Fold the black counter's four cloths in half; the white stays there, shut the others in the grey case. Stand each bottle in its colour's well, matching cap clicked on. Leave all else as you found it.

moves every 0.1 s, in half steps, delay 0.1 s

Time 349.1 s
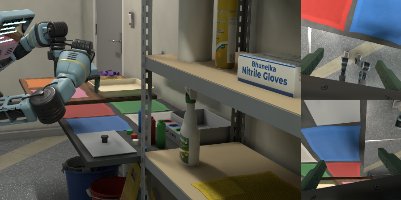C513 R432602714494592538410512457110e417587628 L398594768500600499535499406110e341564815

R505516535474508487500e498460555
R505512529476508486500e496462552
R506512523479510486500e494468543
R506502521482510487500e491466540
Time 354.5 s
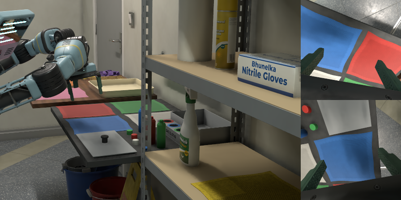C513 R435605724516599506408517465110e414573647 L412602769512599504445503583110e347569812

L508504501493446495500e504506499
L507504499493448495500
L506506501495450497500
L507504502495450497500e504504499
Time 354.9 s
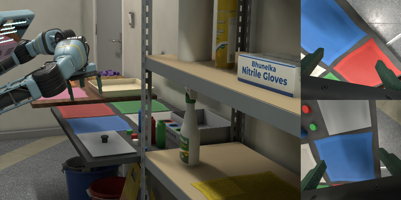C513 R435605724516599506408517465110e414573647 L414603769513599504417508555110e348569812

L507504499495452494500
L507504499495456494500
L506504501495458497500
L506502501495460497500e503508500
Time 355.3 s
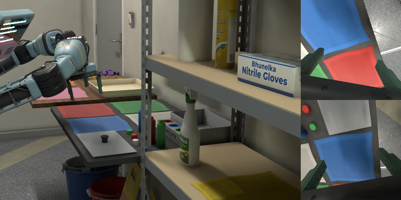C513 R435605724516599506408517465110e414573647 L415604769515599505404513523110e348570812

L506502501495462497500
L506504501495466497500
L506502501495468497500
L503502500498472497500
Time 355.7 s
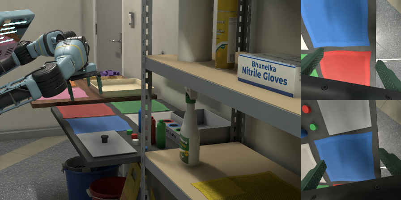C513 R435605724516599506408517465110e414573647 L417604769515599505401516495110e349571812

L503502500498474497500
L503502500496476498500
L503502500496480498500
L503502500499484498500
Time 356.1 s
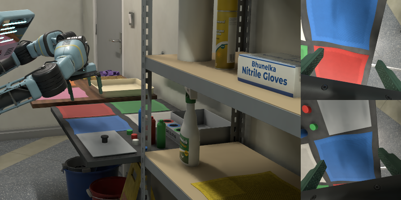C513 R435605724516599506408517465110e414573647 L417605769516599506404517476110e349570812

L503502500499486498500
L503500500499488498500
L500500500499492498500e501504502
L500500500e504510502
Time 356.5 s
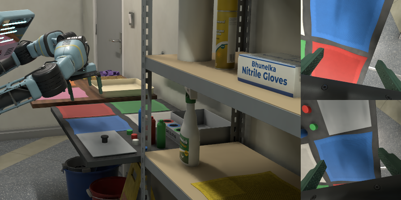C513 R435605724516599506408517465110e414573647 L418605769516598506408518466110e349570811

L500500500500498500500e503506500
Le502500499
hold
hold
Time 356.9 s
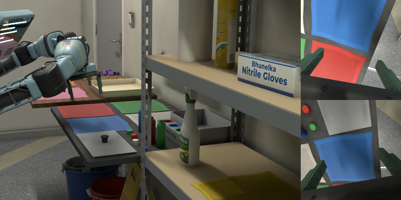C513 R435605724516599506408517465110e414573647 L418605769517598506408518465110e349571812

hold
B504500500
B512500500
B524500500
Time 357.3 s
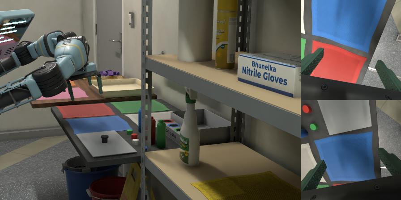C513 R436605724516598506408517465110e416573648 L419605770517598507408518465110e351571812

B535501500
B545501500
B553501500
B559501500
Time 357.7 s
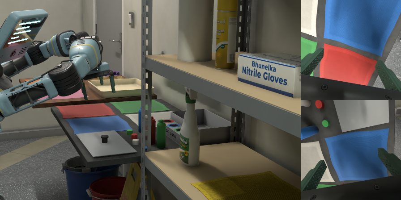C513 R453605731516598506408517465110e433573655 L436605777517598507408518465110e368571819

B564501500
B566501500
B567502500
B565502500
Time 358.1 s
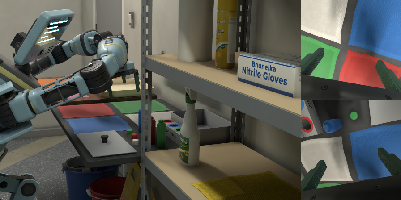C513 R480605742516599506408517465110e459573665 L463605787516598507408518465110e394571830

B562501500
B556501500
B549501500
B540501500
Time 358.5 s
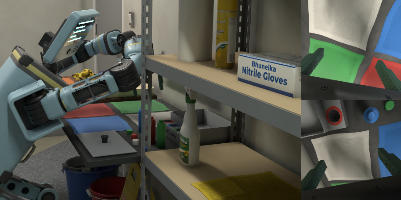C513 R503606751516599506408517465110e482573675 L486605797516598506408517465110e417571839

B530501500
B519500500
B509500500
hold
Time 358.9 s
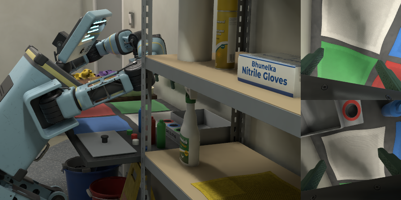C513 R512605755516599506408517465110e490573678 L495605800516598506408517465110e426571842

hold
hold
hold
hold
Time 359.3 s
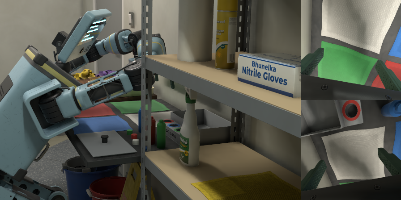C513 R511605754516599506408517465110e490573678 L494605800516598506408518465110e426571842

hold
hold
R508530501498500504487 L510530500498500504487
R515560503498500507474 L520560502498500507474
R521574504496500508500 L525574503497500510500
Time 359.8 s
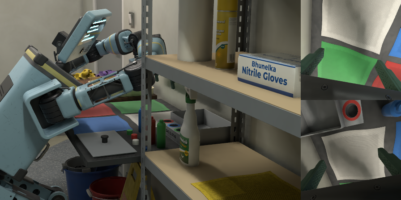C513 R512609754514599506408515465097e492576679 L495609800515599506408516465095e428574842

R517566502496500508482 L522566503496500508484
R511558501496500508500 L517560502496500508500
R511556501496500508487 L514558502496500508488
R510554503497500510500e505524506 L513554500496500508500
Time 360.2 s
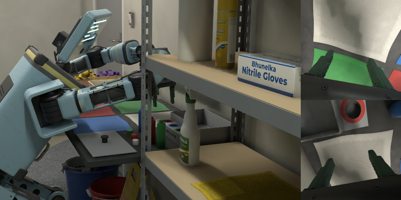C513 R516623755508600503407508465065e494584680 L500623801508600503407509465064e432582841

R508550501497500510487 L510548500496500508487
R506542501498500507500 L506542501497500510500
R503538500498500507500 L501540502496500508500
R500536500 L500536500
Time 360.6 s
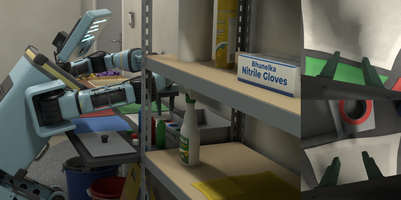C513 R517633755501600501406502465047e494589682 L502633801501600501407502464047e434587839

R498532501498500501500 L500532500500500503500
R500526500 L500526500
R500522500 L500522500
R500518500 L500518500
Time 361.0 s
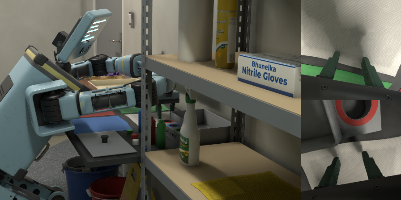C513 R517640755500600500406500465047e495592682 L502640801500600500406500465047e435590840

R500514500 L500514500
R500510500 L500510500
R500508500 L500508500
hold
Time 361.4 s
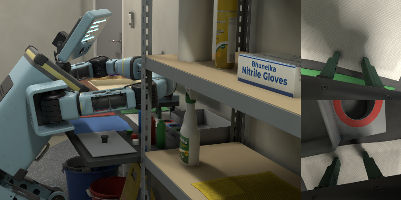C513 R517643755500600500407500464047e495593682 L502643801500600500407500465047e435591840

hold
L500506500
hold
R502502499500500500490 L500506500500500500490
R500502500500500500490 L500506500500500500490
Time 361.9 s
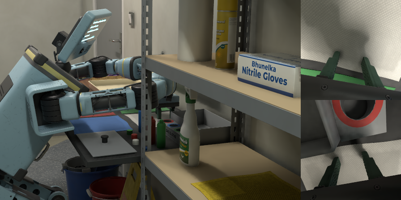C513 R517643755500600500407500465046e495593682 L502643801500600500407500465038e435591840

hold
R501502502500500500504 L500506500500500500503
R501502502500500500497 L500506500500500500496
hold
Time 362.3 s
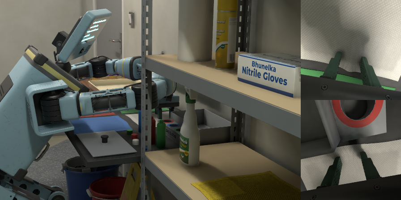C513 R517643755500600500406500465038e495593682 L501643801500600500406500465034e435591840

hold
hold
R502502499500500500493 L501506502500500500492
hold
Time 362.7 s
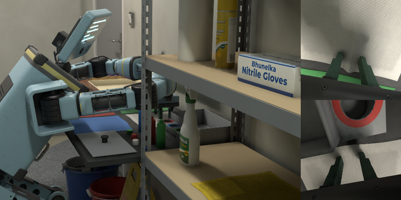C513 R517643755500600500407500465027e495593682 L501643801500600500406500465027e435591840

R503502500500500500494 L501506502500500500494
hold
hold
R500502500500500500494 L500506500500500500493
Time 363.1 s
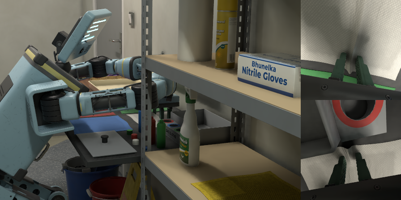C513 R517643755500600500406500465021e495593682 L501643801500600500406500465022e435591840

hold
hold
R500502500500500500494 L501506502500500500495
hold
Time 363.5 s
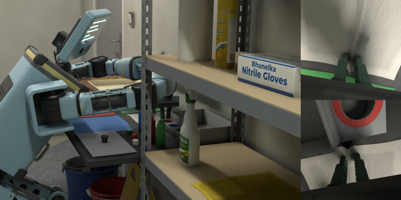C513 R517643755500600500407500465010e495593682 L501643800501600500406501465011e435591840

R503502500
R503502500500500500497 L501506502501500502495
hold
L500506500500500500504
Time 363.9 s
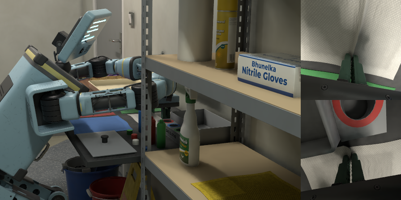C513 R517643755500600500407500464006e495593682 L501643801500600500406500465004e435591840

L500506500500500500495
hold
hold
hold
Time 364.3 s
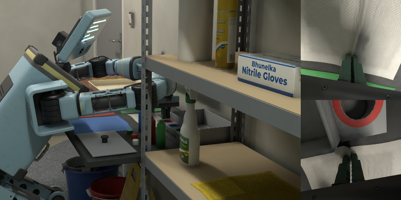C513 R517643755500600500407500465006e495593682 L501643800500600500406501465003e435591840

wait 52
R500492500 L500496500
R500480500 L500484500
R500474500500500500495e497482500 L500476500
R499472498e497482500 L500472500
R499474498e498484504 L497472500
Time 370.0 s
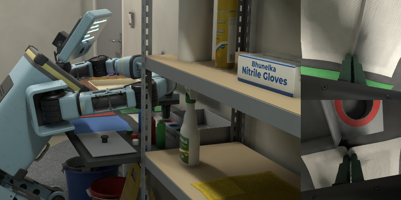C513 R517639755500600500406500465003e495590682 L501639800500600500406500465003e435589840

R500472500e497484502 L497472500
R500472500e497486502 L497472500
R497470500e497484502 L497470500
R496468498 L496468498
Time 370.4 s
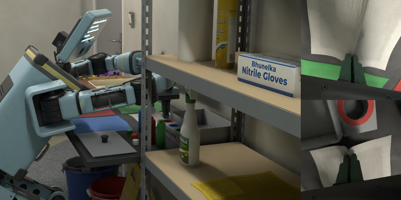C513 R517633755500600500406500465003e494587682 L501633800500600500406500465003e434586839

R495468497 L493466498
R492466496 L490464497
R489462496 L486464496
R486462496 L485464494
